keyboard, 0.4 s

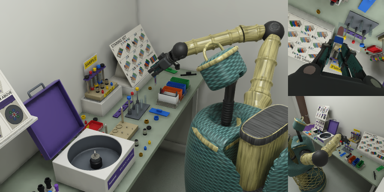R 37 875 1729, -60 70 40, -42 15 -89, 25. Base. Camera 1922, -1 52 86, 100 2 0

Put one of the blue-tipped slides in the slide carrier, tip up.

> d50 f26 w37 i1 x4
